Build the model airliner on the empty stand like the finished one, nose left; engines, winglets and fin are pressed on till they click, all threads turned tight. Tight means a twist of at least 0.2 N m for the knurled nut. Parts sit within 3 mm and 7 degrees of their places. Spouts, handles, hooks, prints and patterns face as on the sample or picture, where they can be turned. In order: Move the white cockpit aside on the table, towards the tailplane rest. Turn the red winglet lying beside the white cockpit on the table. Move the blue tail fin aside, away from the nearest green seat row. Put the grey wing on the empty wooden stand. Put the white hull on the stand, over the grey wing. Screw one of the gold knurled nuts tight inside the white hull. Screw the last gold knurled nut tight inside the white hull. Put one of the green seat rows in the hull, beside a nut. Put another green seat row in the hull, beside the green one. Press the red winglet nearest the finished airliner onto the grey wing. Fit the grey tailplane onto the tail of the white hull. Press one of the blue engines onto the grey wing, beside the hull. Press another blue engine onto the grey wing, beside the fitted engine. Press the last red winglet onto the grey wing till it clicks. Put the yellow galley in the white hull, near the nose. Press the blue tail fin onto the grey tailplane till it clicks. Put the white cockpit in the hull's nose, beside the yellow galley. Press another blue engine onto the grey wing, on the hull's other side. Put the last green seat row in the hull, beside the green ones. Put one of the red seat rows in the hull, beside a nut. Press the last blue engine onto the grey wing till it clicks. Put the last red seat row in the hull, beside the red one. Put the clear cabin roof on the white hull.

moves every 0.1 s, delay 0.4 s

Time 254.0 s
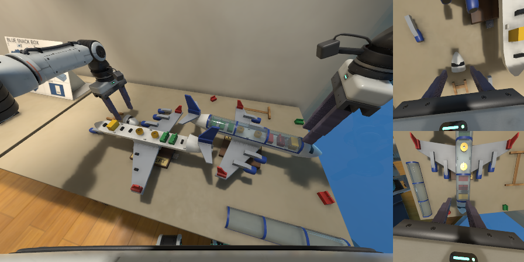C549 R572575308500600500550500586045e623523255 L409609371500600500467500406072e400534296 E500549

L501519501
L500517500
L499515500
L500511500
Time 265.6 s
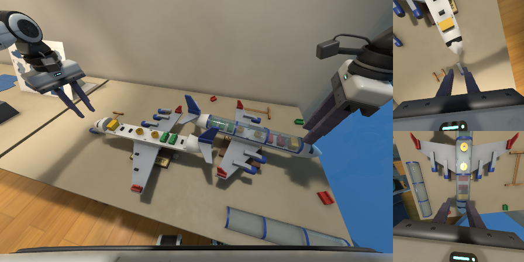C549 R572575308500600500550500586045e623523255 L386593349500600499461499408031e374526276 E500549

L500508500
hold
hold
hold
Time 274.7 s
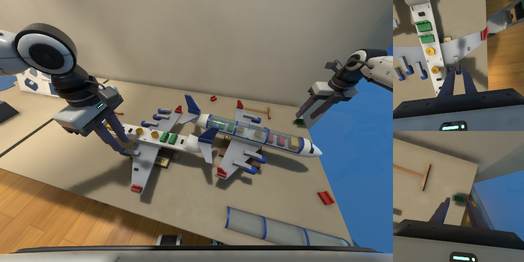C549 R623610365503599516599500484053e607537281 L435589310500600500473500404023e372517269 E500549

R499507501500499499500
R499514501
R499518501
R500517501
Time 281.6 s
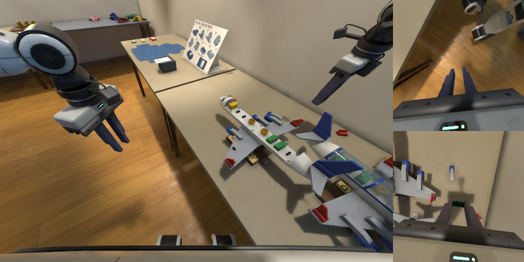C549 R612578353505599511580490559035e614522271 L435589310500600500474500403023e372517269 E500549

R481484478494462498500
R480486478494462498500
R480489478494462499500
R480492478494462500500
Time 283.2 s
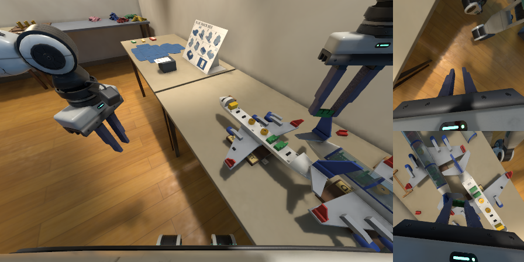C549 R576562314508599491401509512035e616512262 L435589310500600500474500403023e372517269 E500549

R492545491497484503500
R497542497
R500532500500500500500
R500520500
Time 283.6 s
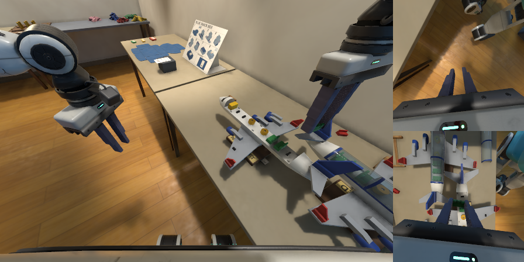C549 R568571305509599486409502459035e617516263 L435589310500600500474500403023e372517269 E500549

R500509500
hold
hold
R500504501
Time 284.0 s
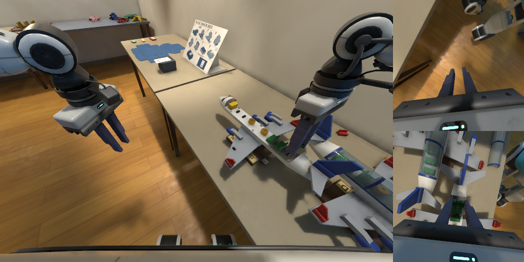C549 R567587303509598485413500450035e618521264 L435589310500600500474500403023e372517269 E500549

R500509501
R501510501
R500509500
R500505500
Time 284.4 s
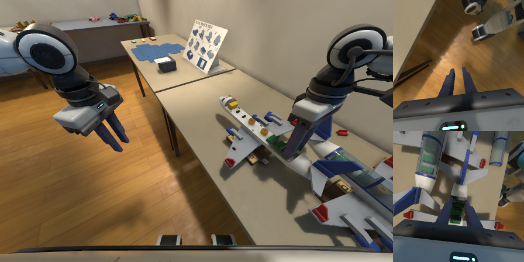C549 R567589303509598485413500450035e618522264 L435589310500600500474500403023e372517269 E500549

hold
hold
R500501500500500500510
hold
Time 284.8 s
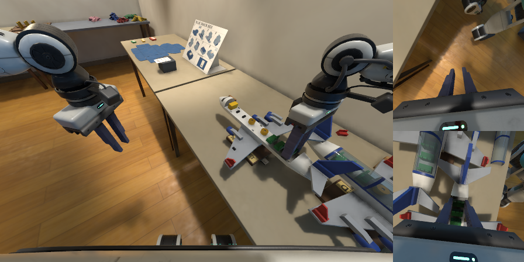C549 R567593304509598485413500451036e618523265 L435589310500600500474500403023e372517269 E500549

hold
hold
hold
hold
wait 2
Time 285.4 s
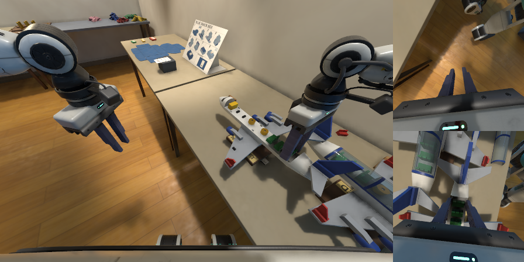C549 R567593304509598485413500451045e618523265 L435589310500600500474500403023e372517269 E500549

R500491500
R500479500
R501463500e498486497
R503450501500502499491e496480497
R511445505501507497500e495480497
R522449510502514495500e495482496
R537462516503523491500e497484494
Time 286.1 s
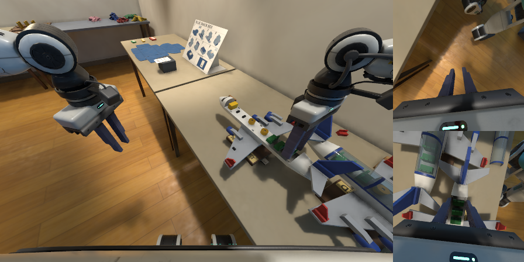C549 R567586303509598485413500450045e618520264 L435589310500600500474500403023e372517269 E500549

R549477522505530487500e496480492
R555490525507534486500e497483492
R557499525509535486500e499493496
R558505526510534486500
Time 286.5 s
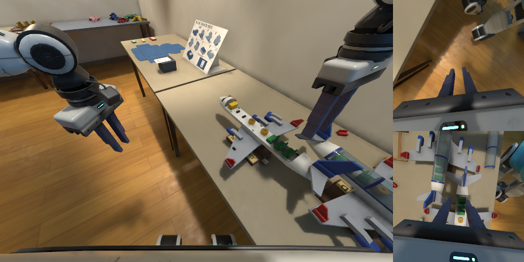C549 R574563307512598486407506465036e616512262 L435589310500600500474500403023e372517269 E500549

R558509526512534485500
R557515525513534485500
R556521525513533486500
R554526525514531487500
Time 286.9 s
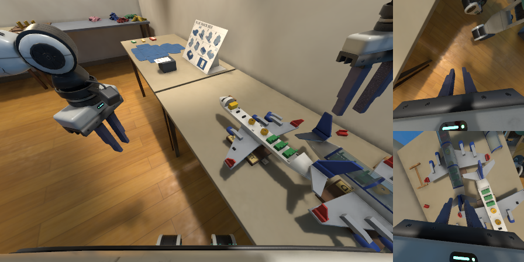C549 R598560317524596487405526517036e615508260 L435589310500600500474500403023e372517269 E500549

R552530524515529487500
R550534522515527488500
R548537522515526489500
R547538522516525489500
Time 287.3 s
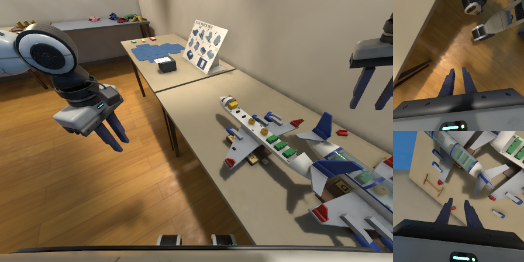C549 R623566328537592488433535565036e615512263 L435589310500600500474500403023e372517269 E500549

R547538521516524489500
R546540520516523489500
R542542519516521490500
R530542514513515493500
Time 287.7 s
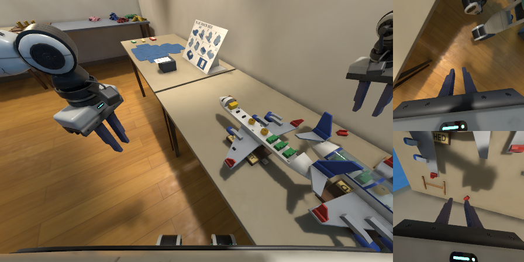C549 R644581337547588489473526593036e613519270 L435589310500600500474500403023e372517269 E500549

R518539508508509496500
R509530504504504497500
R503520503
R501510501
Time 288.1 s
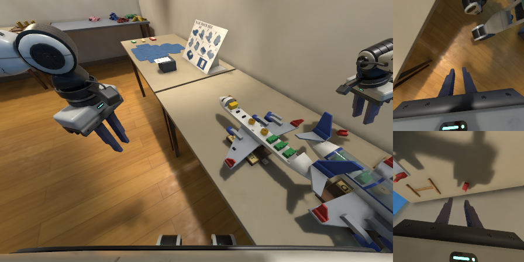C549 R663598345556582491508506599036e608531280 L435589310500600500474500403023e372517269 E500549

hold
R500501500
hold
R500501500
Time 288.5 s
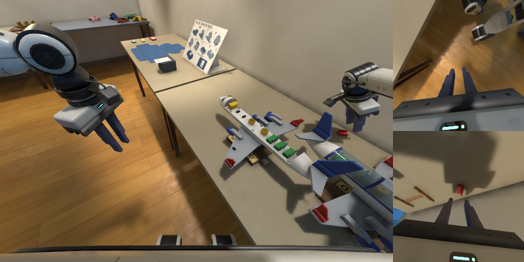C549 R666609346558581491514500599036e605537282 L435589310500600500474500403023e372517269 E500549

R500507500
R499514501
R499518501
R500517500
R500514500
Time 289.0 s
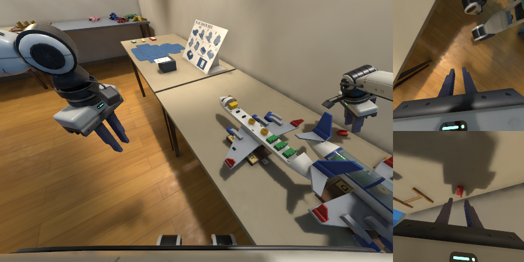C549 R666610346558581492514500599036e605538282 L435589310500600500474500403023e372517269 E500549

R500510500
hold
hold
R500500500500500500477
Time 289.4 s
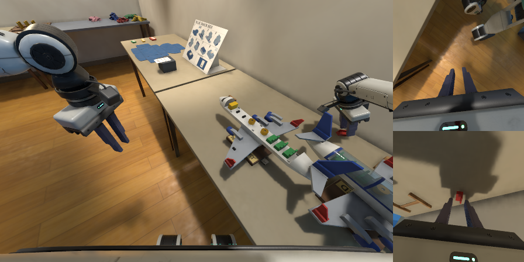C549 R666617347558581492514500599036e603542284 L435589310500600500474500403023e372517269 E500549

hold
hold
hold
hold
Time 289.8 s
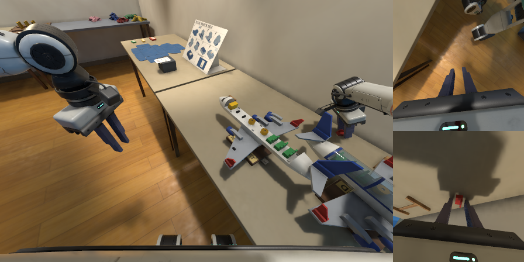C549 R666619347558581492514500599036e603543284 L435589310500600500474500403023e372517269 E500549

hold
hold
hold
R498491500501501501500
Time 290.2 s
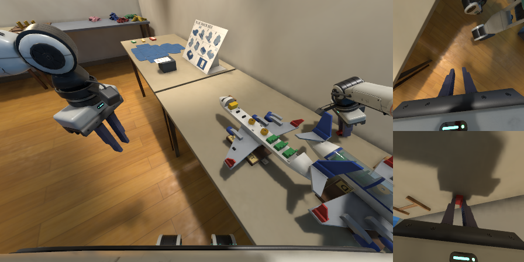C549 R666619347558581492514500599019e603543284 L435589310500600500474500403023e372517269 E500549

R492481500502504502500
R476473500506512506500
R458471499511521509500
R448469499512527511500
R445469499510530512500
R443469499509532512500
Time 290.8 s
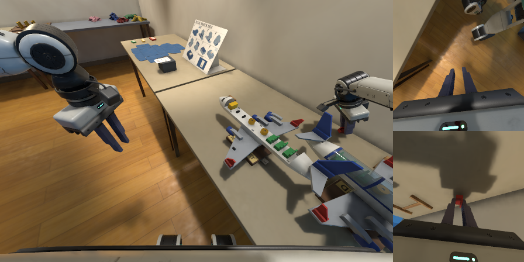C549 R661612347554584491523496597019e605537283 L435589310500600500474500403023e372517269 E500549

R442470499508532511500
R441471499506533511500
R440473499504534511500
R439477499501535510500
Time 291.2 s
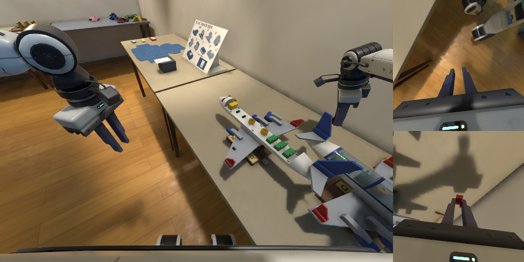C549 R637598347534593487563487576019e606528281 L435589310500600500474500403023e372517269 E500549

R438481499499535510500
R439486499498535510500
R440489499496535509500
R439493499494535509500
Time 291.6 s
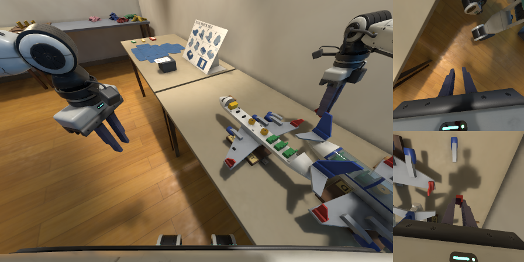C549 R611586346511598482594495534019e601523284 L435589310500600500474500403023e372517269 E500549

R439497499492535508500
R440500499489535508500
R441501500487534508500e490505507
R441501500485533507500
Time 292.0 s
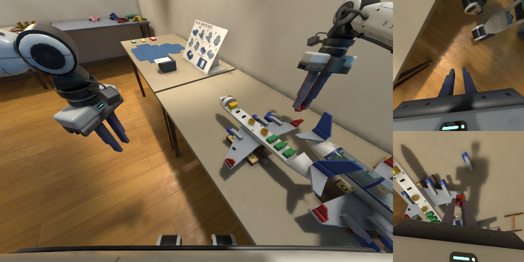C549 R584581346486596477598509481019e597523287 L435589310500600500474500403023e372517269 E500549

R442502500484532506500
R450505500486526505500
R463508500488520504500
R480512500493511503500
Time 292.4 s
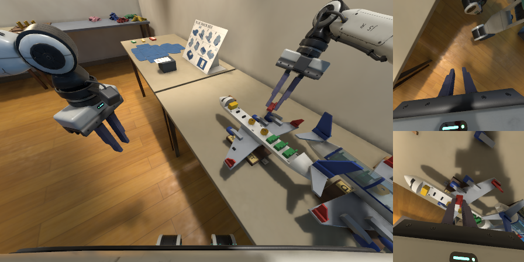C549 R557581346463589472574510433019e592526291 L435589310500600500474500403023e372517269 E500549

R494514500
R500509500500501500500
hold
hold
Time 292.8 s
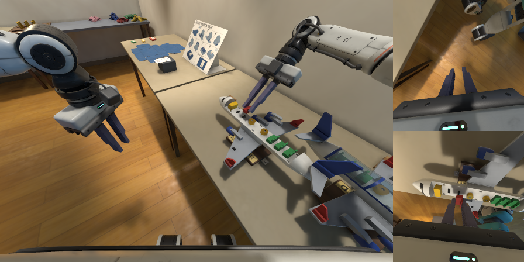C549 R540585346449581471550500413019e590530293 L435589310500600500474500403023e372517269 E500549

hold
R501505500501499500500
R500509499
R500511499
R500510500
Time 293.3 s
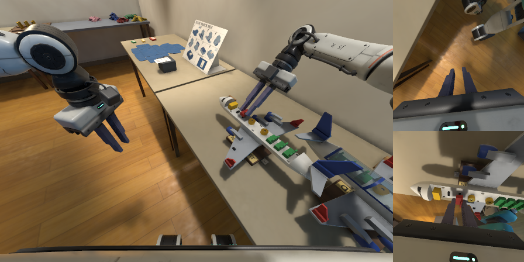C549 R540587346449581471549500413019e591531292 L435589310500600500474500403023e372517269 E500549

R500506500
hold
hold
R500502500500500500510
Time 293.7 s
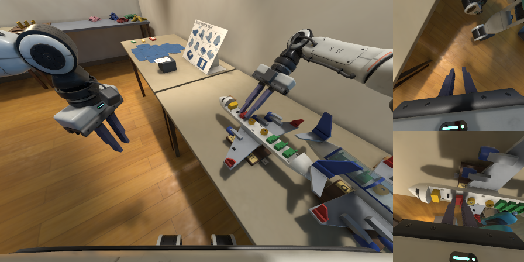C549 R540591346449581471550501413019e592533292 L435589310500600500474500403023e372517269 E500549

R500502500500500500504
hold
hold
R500500500
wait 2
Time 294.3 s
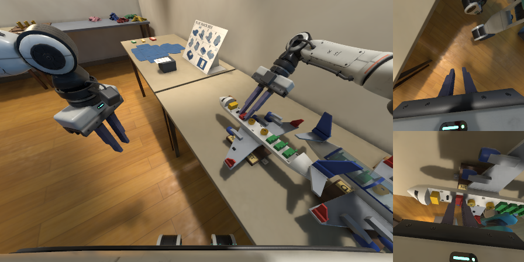C549 R540592346449581471550501413025e591534292 L435589310500600500474500403023e372517270 E500549

R501490501501499500500
R505480502503496500500
R518478507511488500500
R531483513519479500508
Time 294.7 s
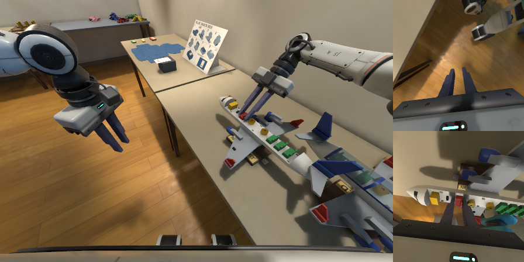C549 R540592346449581471550501413023e592534292 L435589310500600500474500403023e372517269 E500549

R540494517523473499500
R543505518525470498500
R544513518524468496500
R544516519523468495500
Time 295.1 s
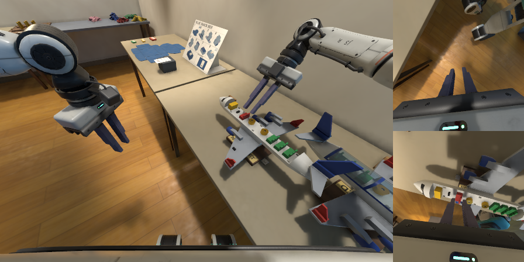C549 R548584349454585476565514425023e592529291 L435589310500600500474500403023e372517269 E500549

R544521519522467494500
R544526518521466492500
R544530518520466490500
R543531519518467490500
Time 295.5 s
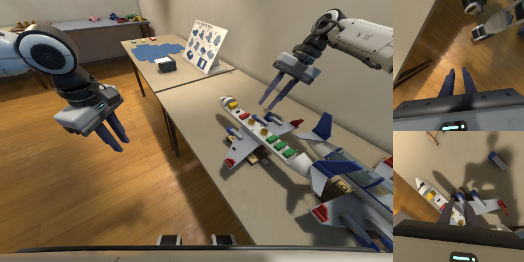C549 R568588357467594490591529472031e596529289 L435589310500600500474500403023e372517269 E500549

R539529517515470490500
R533525514512474490500
R523517510508482493500
R514511506505489495500
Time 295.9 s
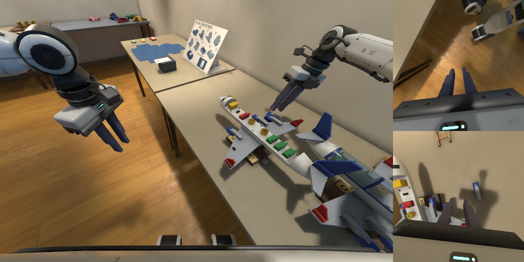C549 R587601365481598505594517528031e600534286 L435589310500600500474500403023e372517269 E500549

R506505503
R501502500501499499500
R500500500
R500499500500500500500
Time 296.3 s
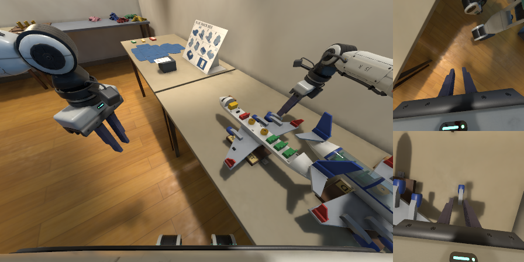C549 R598609370490598514583501556031e602537285 L435589310500600500474500403023e372517269 E500549

hold
hold
hold
R500506500
